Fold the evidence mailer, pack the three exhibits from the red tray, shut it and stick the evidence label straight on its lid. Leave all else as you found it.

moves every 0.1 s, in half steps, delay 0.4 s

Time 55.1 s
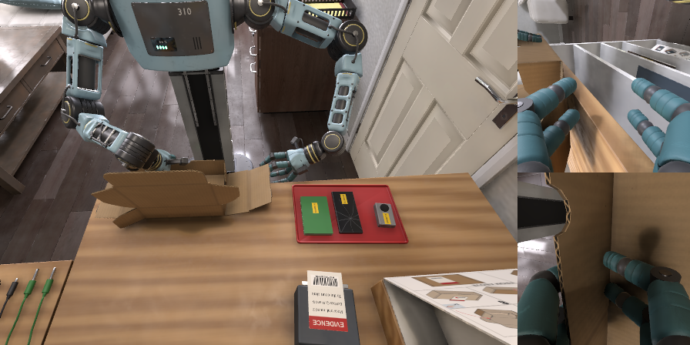C552 R431666378506591540506540408000t519493629i519507628m481507629r481493630e371629405 L509669381415551491551586506051t519534631i519466631m481466631r481534632e566597448

L449502504489482546500e469582532
L444490503494490542500e465580527
L442484500497496534500e467564520
L445478500500498518500m500497500e477542517
L449464499500498503500e496510517
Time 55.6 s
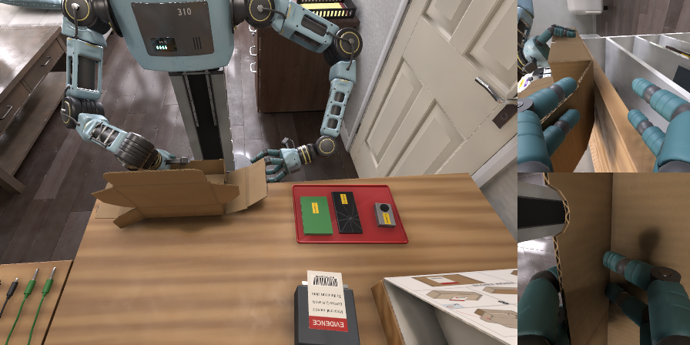C552 R431666378506591540506540409000t519493629i519506628m481507629r481493630e371629405 L500667381406526479526597502052t519534631i519466631m481467631r481534632e564602449

L455450499502506487500e509484511
L458444497504520471500m500497500e513474491
L458446491511540454500e509476455
L458450481520562441500m500495501e493488406
L456456464528566428500e472496366
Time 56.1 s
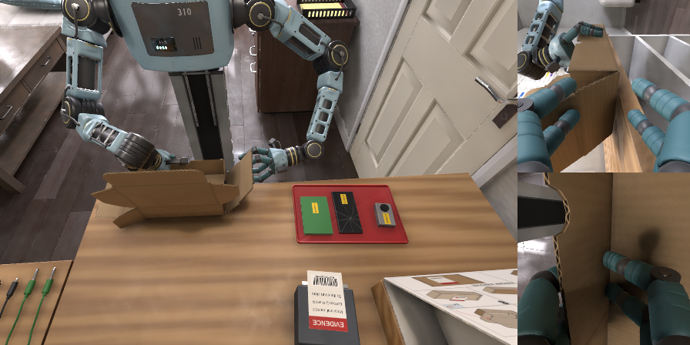C552 R431666378506591540506540409000t519493629i519506628m481507629r481493630e371629405 L489662380404509475509600501052t519534631i519466631m481467631r481534632e559614454

L451466439527544414500
L445474423513516402500
Rt499516492m501480490 L442486423494492392500
L447496435482482392500
L462508456474482404500m500501500
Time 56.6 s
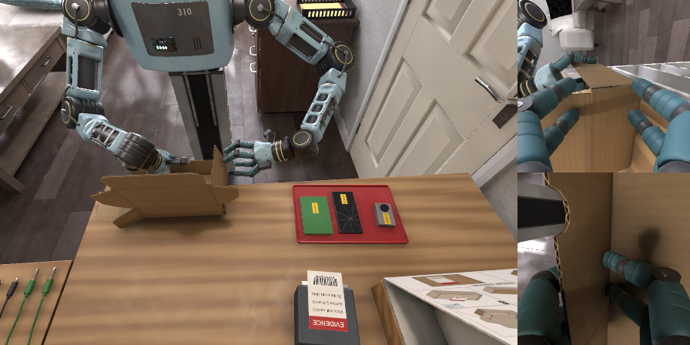C552 R431666378506591540506540408000t519493629i519506628m481507629r481493630e371629405 L481653378411543511544590503052t519534631i519466631m481466631r481534632e560610443

L476518475476486423500m500502500
L487526490483492443500m500503500
L493526498493496461500m500503500
L497518500m500503500
L498510501499500490500m500503500
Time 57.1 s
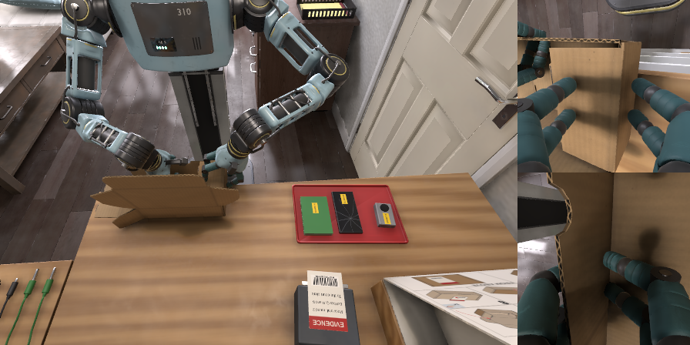C552 R431666378506591540505540409000t518493630i519506628m481507629r481493630e371629405 L472653364460591505592540504052t519534631i519466631m481462631r481534632e549606418

L498504501499500496500
hold
Lm500502500
Lt500496500m500501500r500496500
L498510501501500489500t500495500r500495500
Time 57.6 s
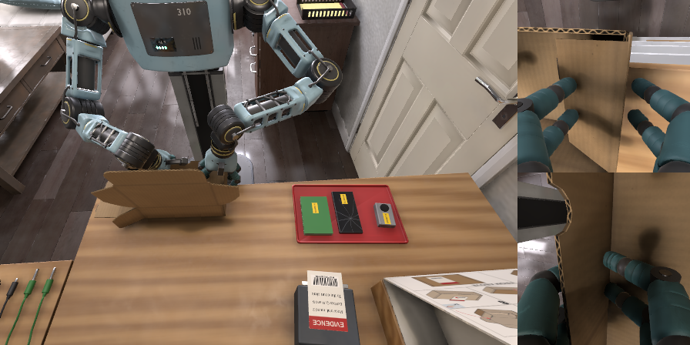C552 R431666378506591540505540408000t518493630i519506628m481507629r481493630e371629405 L471657363481598499598519504052t519534631i519466631m481465631r481534632e542605410

L497518503502500477500t500495500m500500499r500495499
L498526501503500466500t500495500m500499500r500494499
L498528501502500462500t500495500m500499500r500494500
L498526501501500465500t500495500
L500522503501500470500t500501500r500495500
L503518503500500476500t500495499i500510499m500510499r500492498
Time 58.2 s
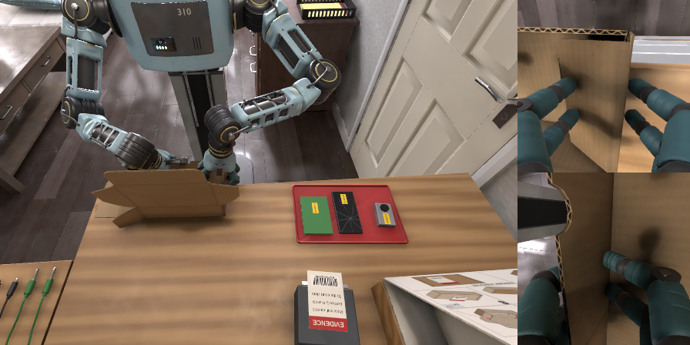C552 R431666378505591540505540408000t518493630i519506628m481507629r481493630e371629405 L471658363486599499599514505047t519530631i519466631m481466631r481530631e541605409

Rt500516491r500530479 L504516502500500482500
L507512502500500487500t500494499i500510499m500510499r500493498
Lt500494499i500509498m500509499r500491498
L507502502t500493499i500509499m500509499r500490498
L507498502500500503500t500493498i500510498m500509498r500489497
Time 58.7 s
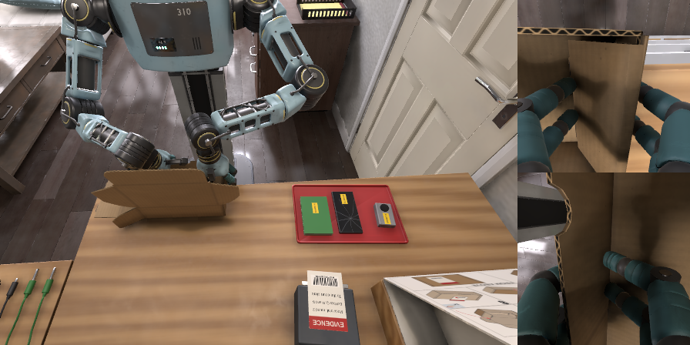C552 R431666378505591540506540408000t518493630i519506628m481507629r481493630e371629405 L472663364510599501599490505039t519524631i519469631m481468631r481523631e531605403

L510496502499500508500t500492498i500510498m500510498r500488497
L510496502499500511500t500492498i500511497m500511497r500488496
L508496501499500514500i500513496m500513496r500488496
L508496501499500514500i500515496m500515496r500488496
L507496502499500514500t500494498i500517495m500516495r500488496
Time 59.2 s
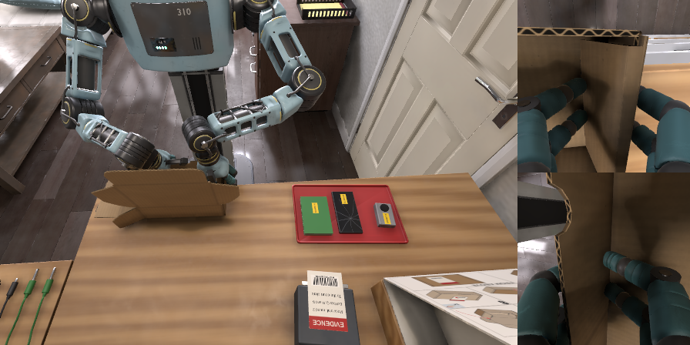C552 R431666378505591540506540408000t518493630i519506628m481507629r481493630e371629405 L473664364514599500599486505025t519518630i519476630m481476630r481517630e531605403

L506498500500500513500t500494498i500518494m500517494r500488495
L503498500501500510500t500494498i500517494m500517494r500488495
Lt500494497i500516493r500487494
Lt500494497m500514495r500487494
Lt500493498i500513495m500513495r500486494
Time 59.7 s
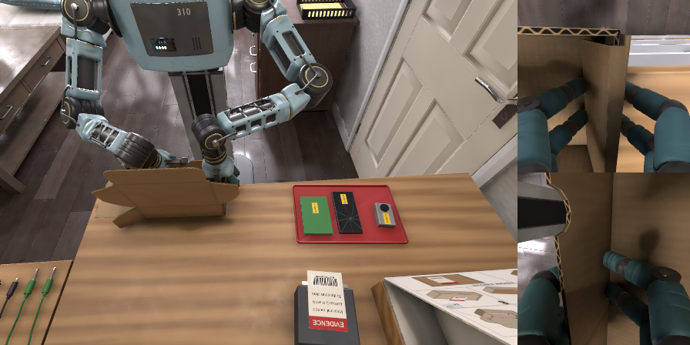C552 R431666378506591540506540408000t518493630i519506628m481507629r481493630e371629405 L475664364505600500600495505019t519513629i519478630m481478630r481512629e536606406

Lt500490497i500513496m500513495r500483493
Lt500489496i500513495m500514494r500482492
L498498501499502508500i500514494m500515494r500481491
L500500503498502528500
L503502503498500547500t500491497i500512495m500513495r500485493
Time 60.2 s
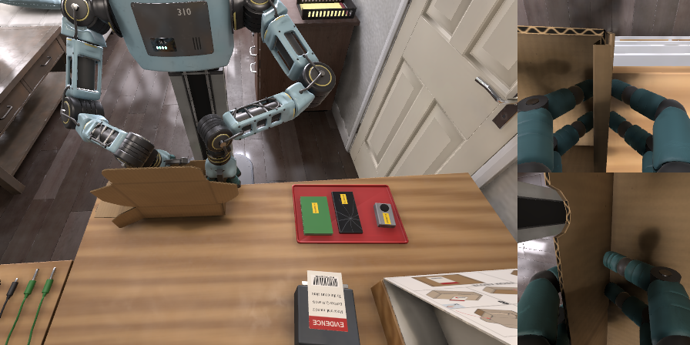C552 R431666378506591540506540408000t518493629i519506628m481507629r481493630e371629405 L475664364500600500600500505005t519510627i519488627m481488627r481508627e538606407

L505502503497500561500t500492497i500511495m500511495r500486493
L507502502498500565500t500493497i500510495e560506567
L504504502496500564500t500494498m500511495r500488495
L504506502496500554500t500495498i500511495r500489496
L501510502497500537500t500496499r500491497
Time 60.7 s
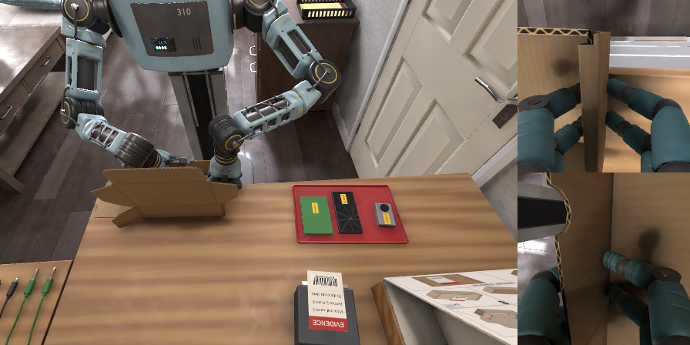C552 R431666378506591540505540408000t518493629i519506628m481507629r481493630e371629405 L475664364484599500599516505004t519508628i519488628m481487629r481507628e542606411

L500514503498500520500t500497499i500513494r500492497
L498518501
Rm500481491r500530478 L498522501t500498500r500493498
L497522503t500499501r500494499
Lt500498500i500514494m500514494r500492497
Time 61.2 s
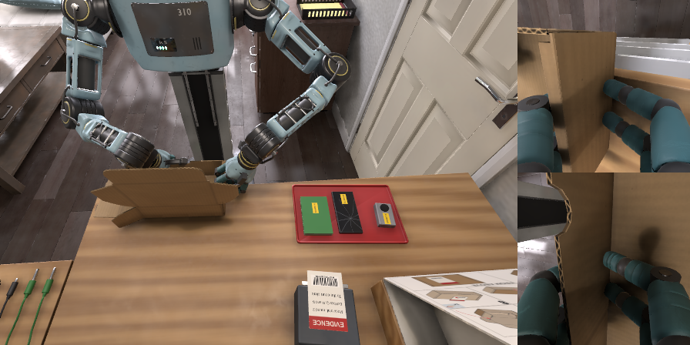C552 R431666378505591540505540408000t518493629i519506628m481507629r481493630e370629405 L476665364449586498586551504006t519507627i519485630m481484630r481506627e552608423

hold
hold
hold
hold
L497522503
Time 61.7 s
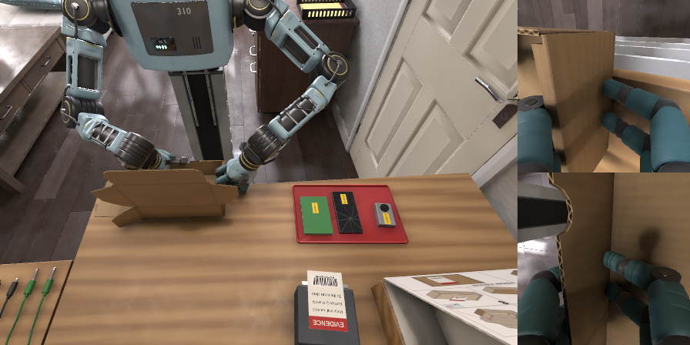C552 R431666378506591540505540408000t518493629i519507628m481507629r481493630e371629405 L476665364448586498585552504006t519506626i519483629m481482630r481504626e552609424

L497524503
hold
hold
hold
hold
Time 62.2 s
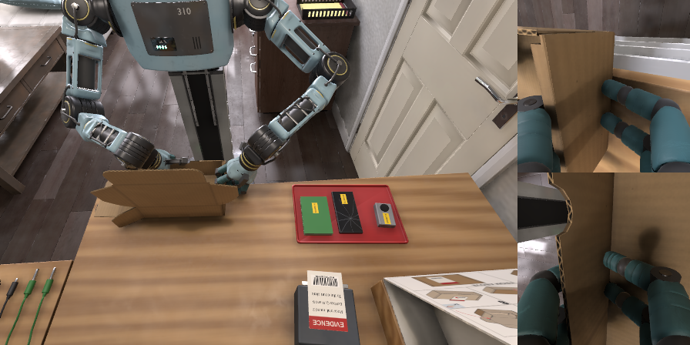C552 R431666378506591540505540408000t518493629i519507628m481507629r481493630e371629405 L476666364448586497585552504006t519505626i519483629m481482630r481504625e552609424

hold
L496506501502500499500t500499500i500507498m500508498r500497499
L494492502500500494500t500499500i500500501m500501500r500501500
L494486502501500486500t500502500i500498500m500498500r500502500
L493482501502500477500t500504501i500496500m500496500r500504501
L491482502501500467500t500504500i500495500m500495500r500504501
L491482502502500459500i500498500m500497500
L491462502502500456500i500502500m500502500
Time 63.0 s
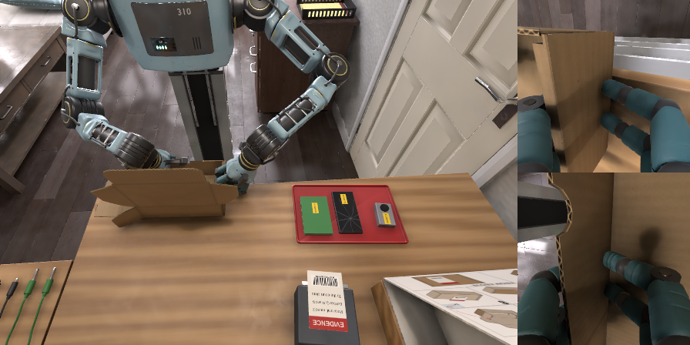C552 R431666378505591541505540409000t518493629i519506628m481507629r481493630e371629405 L476665364450587498587550504008t519506626i519482630m481481630r481505625e552609423

L496440501502500456500r500500499
L498420501501500465500
L504416502501500473500
L520434502r500499499
L533464501
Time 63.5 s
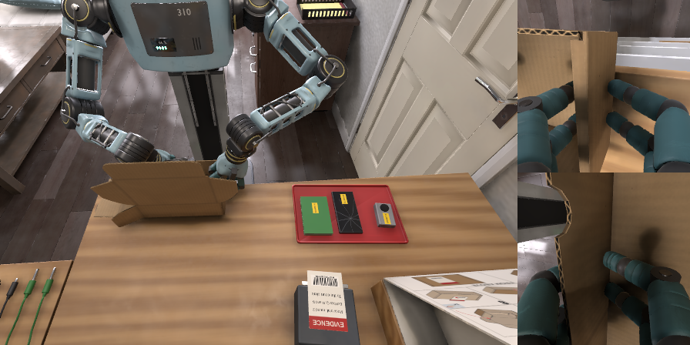C552 R431666378506591540506540409000t518493629i519506628m481507629r481493630e371629405 L475661364472596499596528504015t519511627i519479630m481478630r481510627e548606417

Rt501516492r500531477 L531500502t500507503i500498501m500499501r500507503
L518524503t500509503i500497501m500498501r500510504
L505534503t500510503i500497501m500497501r500511504e501504504
L501532502t500506502i500497501r500508503
L500528503
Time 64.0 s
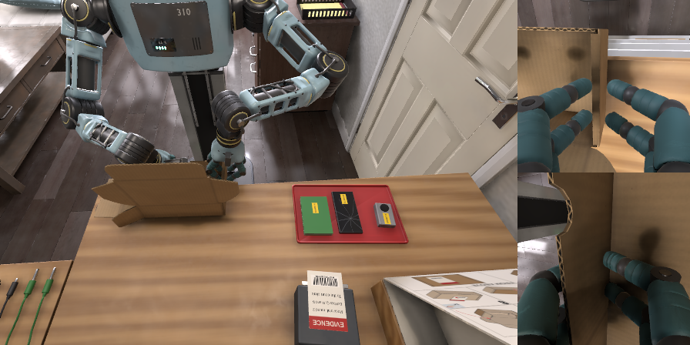C552 R431666378505591540506540409000t518493629i519506628m481507629r481493630e371629405 L479648364486599499599514504013t519511627i519481630m481480630r481510626e546601411

Lm500498501
Lm500498501
L503522503i500497502m500497502
hold
hold
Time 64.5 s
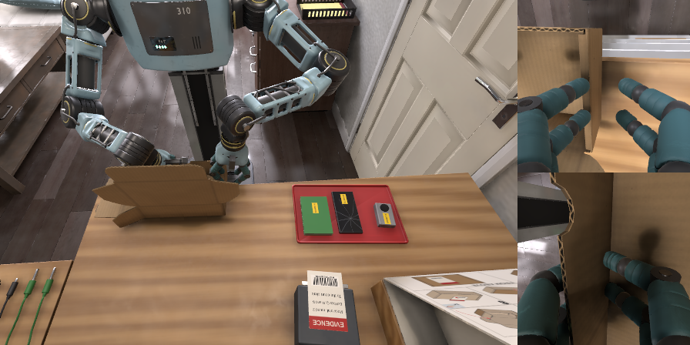C552 R431666378506591540506540409000t519493630i519507628m481507629r481493630e371628405 L480651364485599499599515504027t519522631i519479630m481478630r481521631e547600413

R500500500500500500500 Li500497503
Lm500497503
Li500497503
Li500496503
Rt500510495i500484491m500488495r500521487 L500518503t500510500i500485502m500486502r500510500
R500502500t500502499i500497498m500498499r500504498 L500504503t500522500i500470501m500471500r500523500
R498502501t500498500i500502500m500502500r500498500e490492495 L497490503t500522500i500464499m500465499r500523500
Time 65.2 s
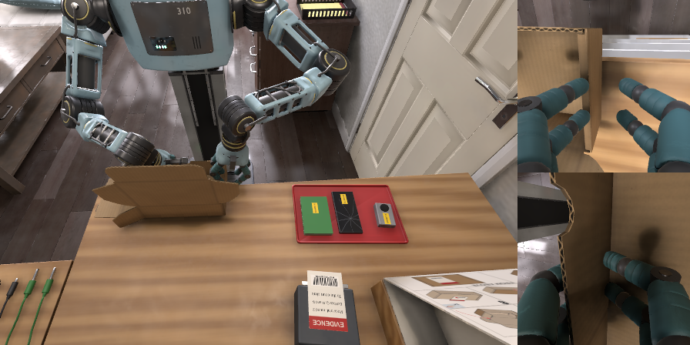C552 R431666378505591540505540408000t519493630i519507628m481507630r481493630e371629405 L480651364484599499599516504027t519522631i519478630m481478630r481522631e547601413

Rt500496500i500504500m500504500r500496500e488488492 L493472504t500515500i500465497m500465497
R497500503500500497500t500492500i500508501m500509501r500492500 L491452502i500492499m500491499r500508500
R498496504t500489501i500512502m500513502r500489500e489486491 L485450505i500506500m500505500
R498488504t500492501i500508502m500515502e487482485 L479460503i500511501m500510501
R498464501m500514502r500495501e482468473 L467470499
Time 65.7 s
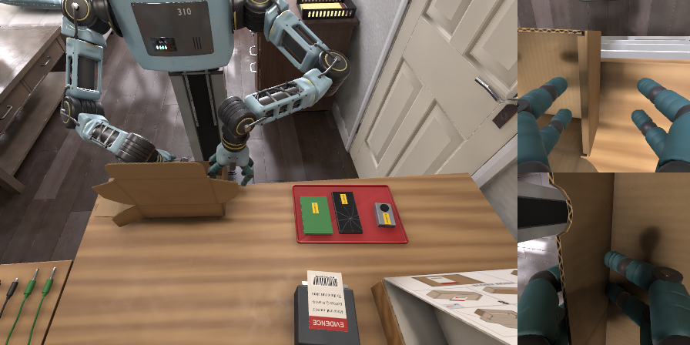C552 R431666378505591540506540409002t519491630i519508629m481508629r481491630e371628405 L480651364485599500599515504074t519542631i519451632m481452632r481541631e547601413

R499438498i500502501m500511502e478452461 L449478493500500494500m500504500
R497412500m500504501e473434452 L424486488501500486500
R487402506497494497500m500497500e461424454 L405498487502500477500
R466412516490480488500i500501500e434424472 L396518489502500477500
R448434526481460474500m500495499e405428497 L408544491499500483500
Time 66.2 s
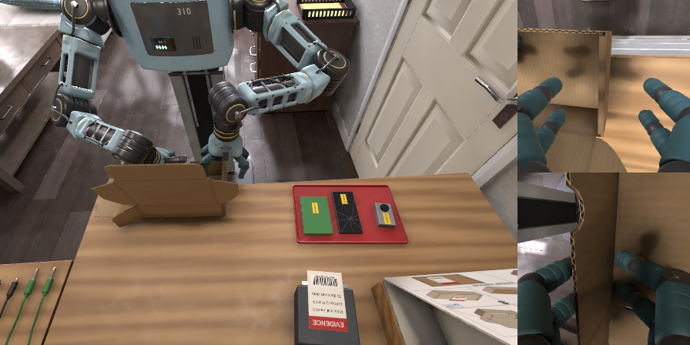C552 R431663378506591540506540409022t519480631i519518631m481522631r481480631e367625402 L476642364486599499599514504077t519546631i519453631m481452631r481546631e545598410

R441462532469440461500e387446528 L441572498
R439482533461426452500 L473596502
R444494532455418447500m500499500 L494608502
R444504530452414447500 L503606503
R440516528454410450500 L503586503
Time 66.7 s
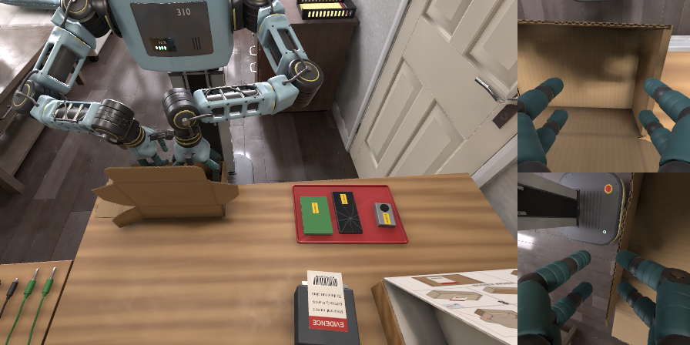C552 R425646380509594534521531407023t519480631i519520631m481521631r481480631e356611395 L458645361499600501600501504076t519546631i519454631m481454631r481546631e527598398

R436528523455408454500 L501560502
R433536523455406457500 L501538502
R439548518449408459500 L503524503
R450570509437418467500 L504522502500500500500
R465576499435434474500
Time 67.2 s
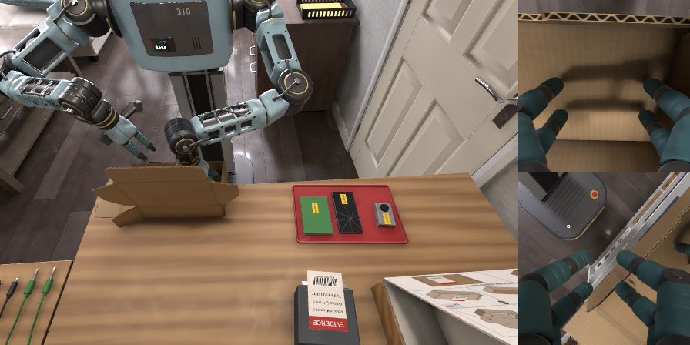C552 R414646385531594514574486435023t519480631i519520631m481520631r481480631e332604411 L456665361500600500600500504076t519546631i519454631m481454631r481546631e522606399

R479556497451460486500 Lr500499500
R492528497474480494500 Lm500500501
R499508498 Li500500501
hold
Lt500499501r500498501
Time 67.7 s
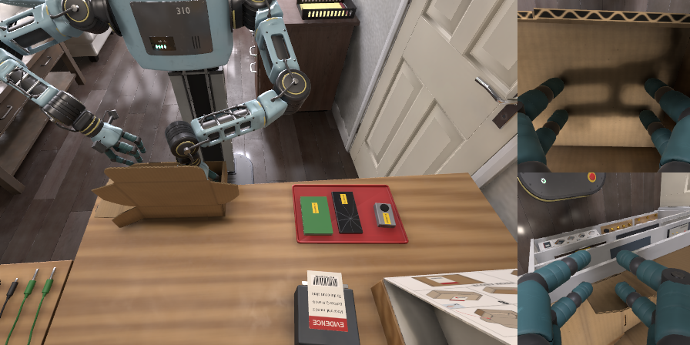C552 R403659388549587501587451498023t519480631i519520631m481520631r481480631e318593431 L456667361500600500600500504076t519547631i519454630m481454631r481547631e521607399

R503500497t500503500i500497500m500497500r500504500
R505498478t500505500i500495500m500495500r500505500
R508498454503502500500t500502500i500498500m500498500r500502500
R517496430t500505498i500492497m500492497r500509497
R528498418t500501500i500498500m500499500r500501500 Li500500501m500500501
R543498418t500505499i500493498m500493498r500508497
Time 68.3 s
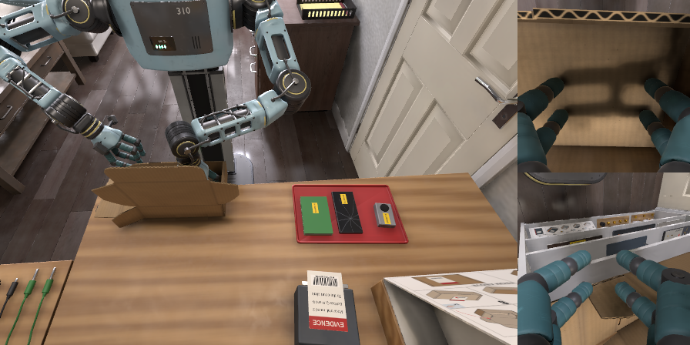C552 R402661388550586497586450506023t519481631i519520631m481519631r481481631e317591433 L456667361500600500600500504076t519546631i519454631m481454631r481547631e522607399

R557500422t500509497i500487495m500487495r500514494 Lt499498500
R572500439498502501500t500499501i500502501m500502501r500498501
R580500458m500507503 Lr500497500
R581500481m500511504
R575500499i500507503m500506503 Li500500501
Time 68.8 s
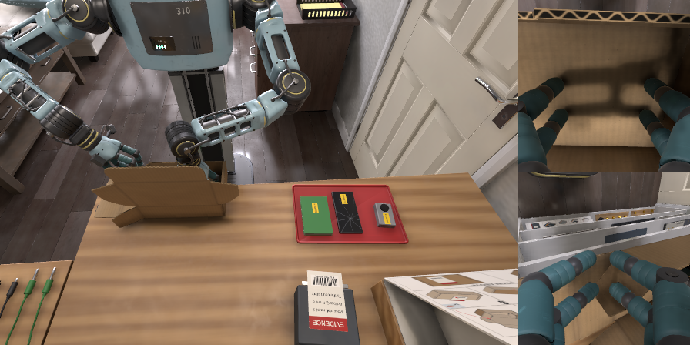C552 R406660375550586498586450505011t519486630i519513630m481513630r481487630e322600426 L456667361500600500600500504076t519546631i519454631m481454631r481547631e522607399

R559500513i500506502m500501500
R538498520i500505502m500499500
R520500517i500504501 Lt500499501m500501500
R509500511
R499500498
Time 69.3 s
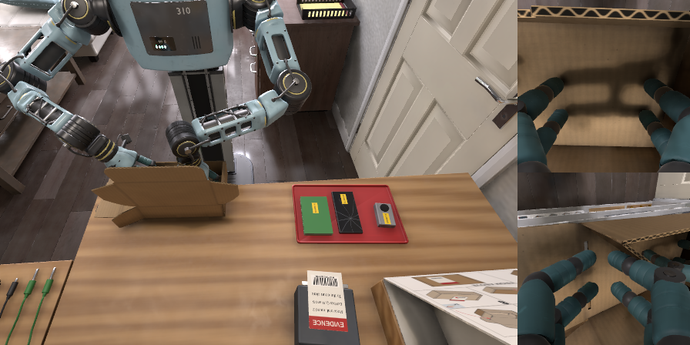C552 R422660367550587498587450505012t519485631i519513631m481516632r481486631e335611414 L456667361500600500600500504076t518546631i519454631m481453631r481546631e522607399

R491500487
R476500481 Lm500501500
R456500480
R422500480i500499500
R387500478499500498500 Li500501500
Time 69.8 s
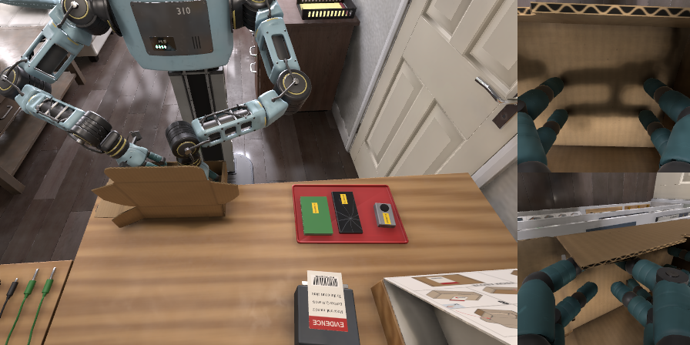C552 R425660369550587497587450505015t519485631i519517632m481515631r481486631e335612414 L456667361500600500600500504076t518546631i519454631m481454631r481546631e522607399

R373498456495498494500i500498500 Lm500502500
R377496426488498489500 Lr500498501
R394496394484498485500
R411498374481498484500i500499499
R437498359480494488500
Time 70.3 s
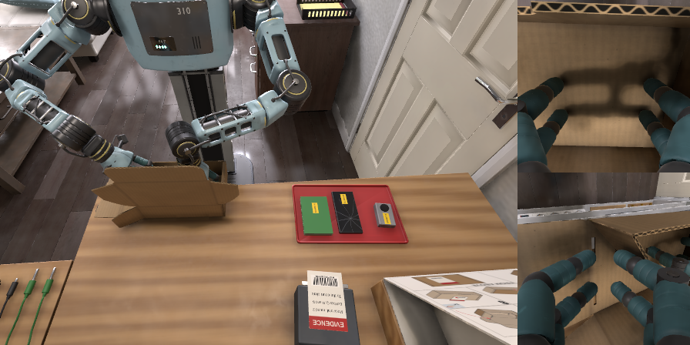C552 R414660365550586497586450505016t519485631i519517632m481515631r481486631e330608418 L456667361500600500600500504076t518546631i519454631m481454631r481546631e521607399

R464496350478490495500
R498498349480492496500
R526502354485498495500e598516403
R565508395494504492500 Lr500497500
R600514441502508493500 Li500500501
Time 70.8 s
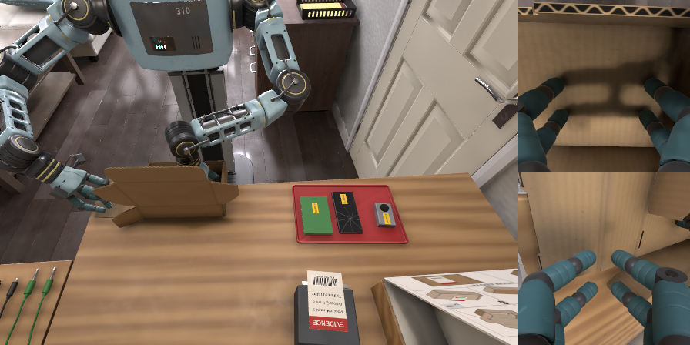C552 R392659345559580490581443512014t519485631i519515631m481515631r481485631e328605419 L456667361500600500600500504076t518547631i519454631m481454631r481546631e521607399

R597516499514508498500 Lt500498500m500501501
R569518544527506501500 Li500500501
R530516575534504503500
R503514587537500503500
R491508592530500501500
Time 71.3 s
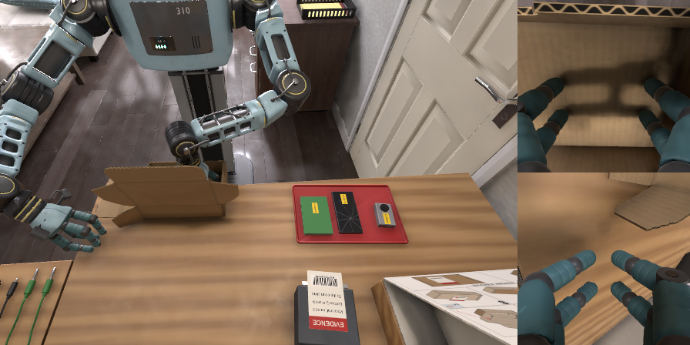C552 R397660319563576485577439519014t519485631i519515631m481515631r481485631e346610401 L456667361500600500600500504076t519546631i519454631m481454631r481546631e521607399

R491504592
R504502591503500500500e437494556 Lr500498501
R517500588492498499500
R541498576483498499500 Lm500502501
R561496559477498498500
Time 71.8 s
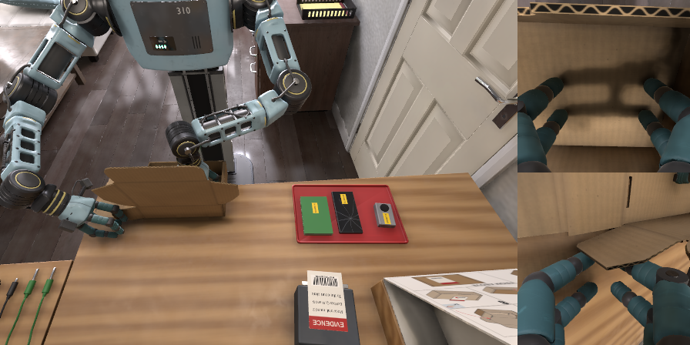C552 R405663332562578499578438504014t519485631i519515631m481515631r481485631e345612404 L456667361500600500600500504076t519546631i519454631m481453631r481546631e522607399

R578494539476498497500i500501501
R585494522476498497500
R585496507476498497500 Lm500502500
R578498496476500500500m500504501
R562498486479500500500
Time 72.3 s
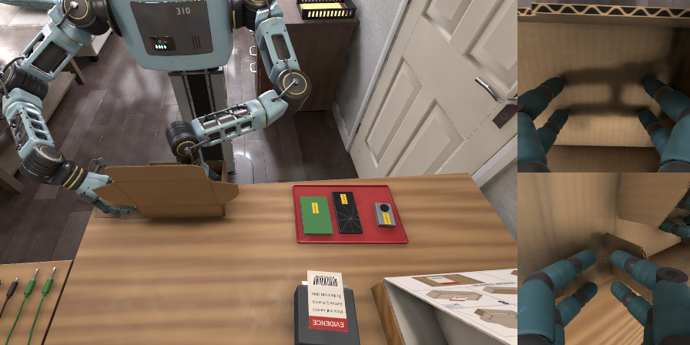C552 R409663349562578495578438507013t519485631i519514630m481515631r481485631e334611415 L456667361500600500600500504076t519546631i519454631m481454631r481546631e522607399

R541498481483500499500m500504501 Lt500498501
R523498483489500499500m500504501
Rm500502501
R502500499500500500500m500499500
R492500509507500499500 Lm500502500
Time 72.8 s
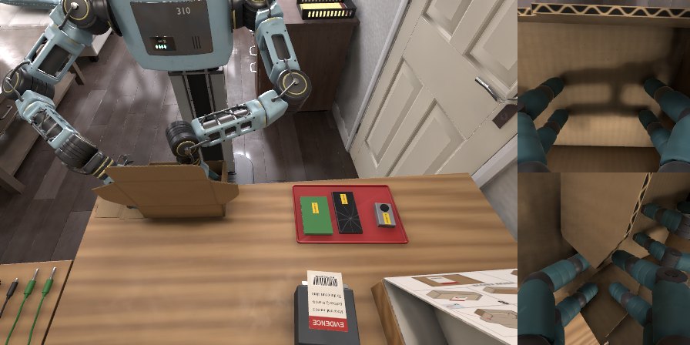C552 R425662350563576482578440518014t519485631i519515631m481514631r481485631e337614414 L456667361500600500600500504076t519546631i519454631m481454631r481546631e522607399

R475502514513500500500
R455502515518500500500
R458502509516500500500
R473502505
Li500501500r500498500
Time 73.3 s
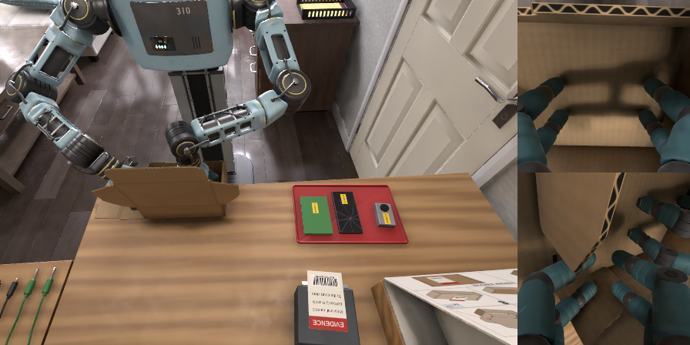C552 R428662349563575479577440520014t519485631i519515631m481516632r481485631e338615413 L456666361500600500600500505076t519546631i519454631m481454631r481546631e521607399

Lt500498500
hold
R503500500
Li500501501
Rm500500499
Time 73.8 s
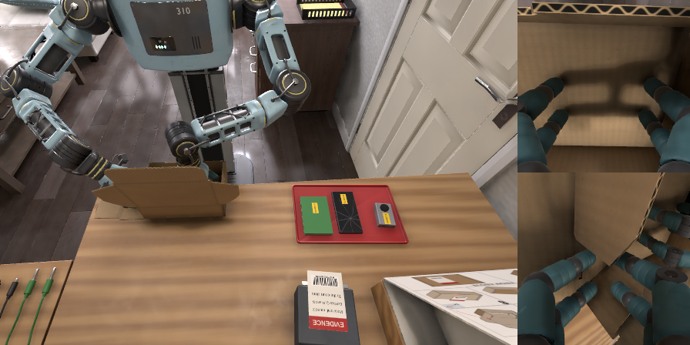C552 R421662351564576486577438515014t519485631i519515631m481515631r481485631e335613415 L456667361500600500600500505076t519546631i519454631m481454631r481546631e521607399

R504500502
Lm500502501
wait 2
R455496491511500501500t500496500i500503500m500505501r500496500
R408488484521498497500t500485500i500515500m500519501r500485500 Li500501501
R374472494529498491500t500482500i500518500m500526500r500481500
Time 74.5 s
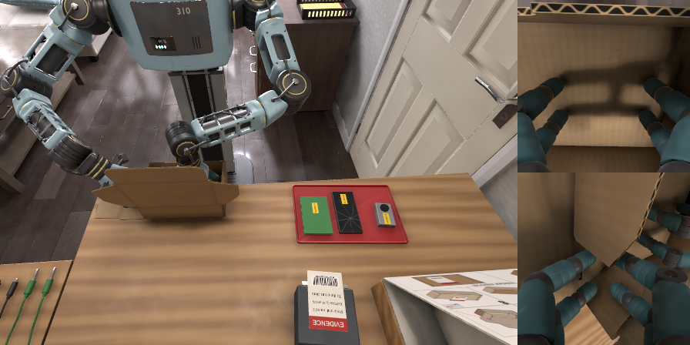C552 R421662352564576486577438515014t519485631i519515631m481514630r481485631e335613415 L456667361500600500600500505076t519546631i519454631m481454631r481546631e521607399

R367462516531498484500m500520500
R373470545524504479500m500508500 Lr500498501
R381488567516510476500m500499500
R387508583508518475500e431412595
R390522593503522476500e441392588
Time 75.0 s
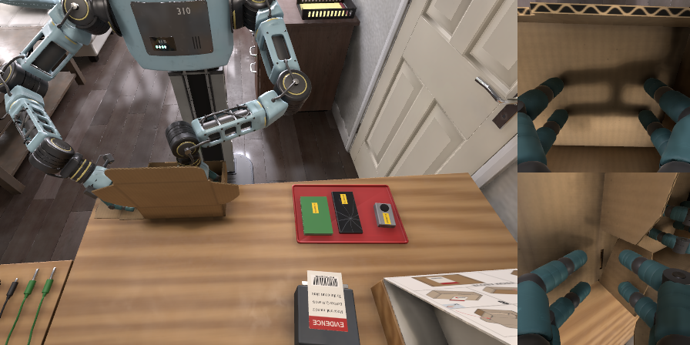C552 R410660351565576493576436509036t519473631i519526632m481528631r481474631e332610417 L456667361500600500600500505076t519546631i519454631m481454631r481546631e522607399

R392528598500524479500
R398536593500524479500 Lt499498501
R424560565500518482500
R456588532499510483500
R489608509497504484500
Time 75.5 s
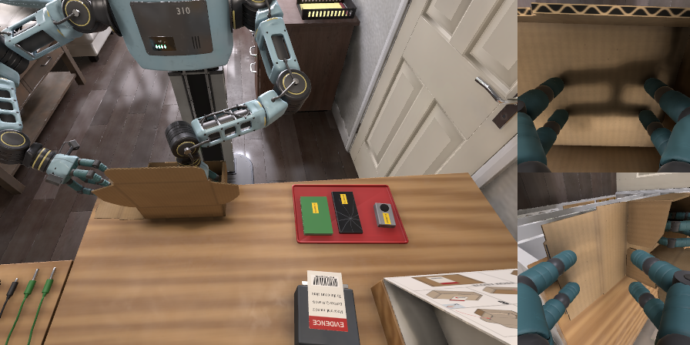C552 R385658364576565495565424496051t519466631i519534631m481534631r481466631e318595433 L456667361500600500600500505076t519546631i519454631m481454631r481546631e522607399

R513612502497500487500
R541594502499500493500
R564566504
R559508502501498502500
R546450498500490503500
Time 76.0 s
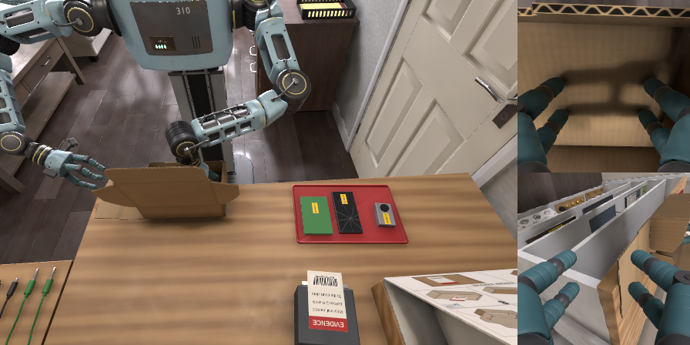C552 R371671376583553485552415491051t519466631i519534631m481534631r481466631e316590439 L456666361500600500600500505076t519546631i519454631m481454631r481546631e522607399

R536402490500474506500 Lt500497500
R541386483498464501500e491458477
R560422493491486471500e501498492 Lr500498500
R575468505485516439500m500501500e516558525 Lm500502500
R576496512487528427500e530594545 Lr500498500
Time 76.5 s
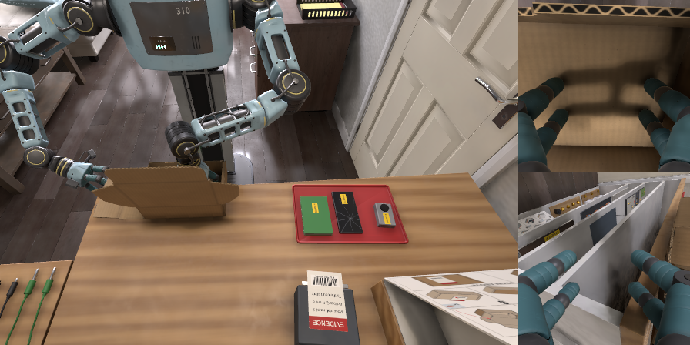C552 R381679377585551488550414493051t519466631i519534631m481534631r481466631e319599438 L456666361500600500600500505076t519546631i519454631m481454631r481546631e522607399

R567496508494524434500e540602544
R561490503498512454500e540582534
R559484502501504473500e532560525
R551470501501502492500m500503501e513524521 Lt499497501
R545454501501498507500e493492514
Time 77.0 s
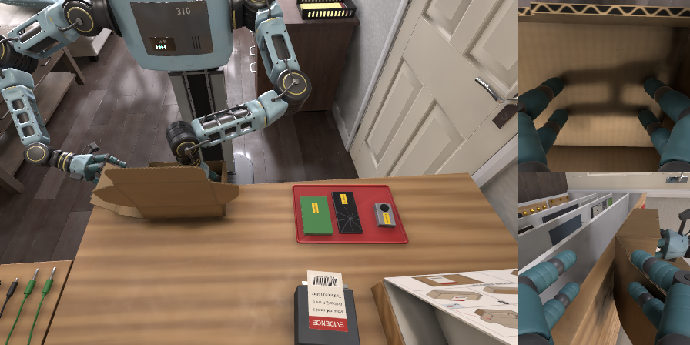C552 R393667376595528488529404500051t519466631i519534631m481533631r481466631e320604439 L456667361500600500600500505076t519546631i519454631m481454631r481546631e522607399

R541446499501484526500m500504501e485474492
R543448495504466541500e486468459
R545450485514444556500m500505500e503478411
R546456474522432568500
R551464452522448584500
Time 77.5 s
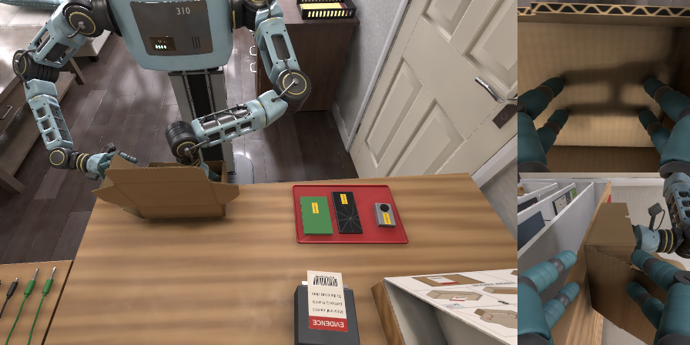C552 R404662377598510483510401500051t519466631i519534631m481531631r481466631e325615445 L456667361500600500600500505076t519546631i519454631m481454631r481546631e522607399

R559474431511474596500
R564484424492502607500
R561494430474516609500
R547506450465520598500m500499501
R531516468468516580500m500497500
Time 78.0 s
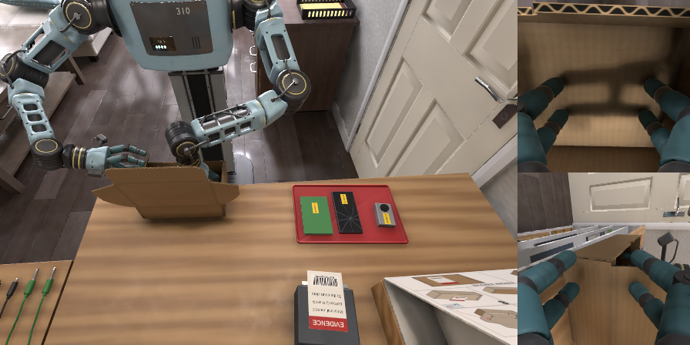C552 R414652373583551522552415501051t519466631i519534631m481536631r481466631e330611422 L456667361500600500600500505076t518546631i519454631m481454631r481546631e522607399

R518526484477510559500
R509528495487506543500m500496500
R504522499494502526500 Lt500497501r500499501
Rm500497500
Lt500497501
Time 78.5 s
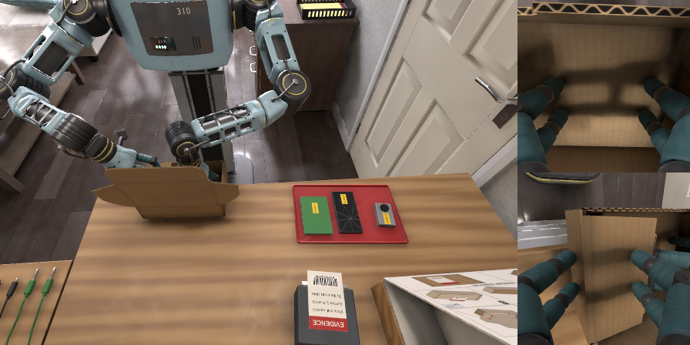C552 R422653362537592507593462504051t519466631i519534631m481538631r481466631e342609404 L456667361500600500600500505076t518546631i519454631m481454631r481546631e521607399

Lt500497500
hold
Ri500501500
R503508500501500507500t500505500i500500499m500499500r500505500 Lm500502501
R503518500501500520500m500499500
